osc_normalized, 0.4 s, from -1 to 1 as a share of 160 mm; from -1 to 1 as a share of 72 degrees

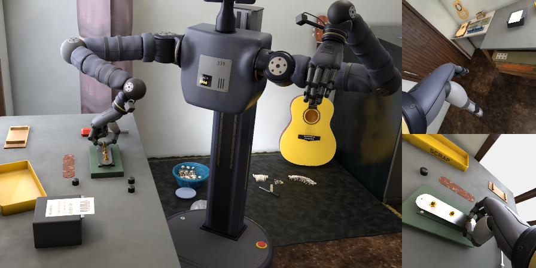R 431 -241 38, 0 2 -100, 58 -81 -1, 2, tips 17 34 106, 18 57 108, 6 45 63, -10 42 56, -22 42 51. L 374 410 346, 0 0 -100, -100 0 0, 96, tips 15 12 123, 21 -106 124, 4 -106 125, -13 -107 122, -28 -104 102. Camera 1607 670 740, -83 -39 -40, -45 89 6

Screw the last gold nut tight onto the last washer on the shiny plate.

[-0.010, 0.003, 0.004, -0.007, 0.002, -0.357, 1.00, 0.000, 0.000, 0.000, 0.000, 0.000, 0.000, 0.000, 0.000, 0.000, 0.000, 0.000, 0.000, 0.000, 0.000, 0.000, 0.000, 0.000, 0.000, 0.000, 0.000, 0.000, -1.00, 0.000, 0.000, 0.000, 0.000, 0.000, 0.000, 0.000, 0.000, 0.000, 0.000, 0.000, 0.000, 0.000, 0.000, 0.000]
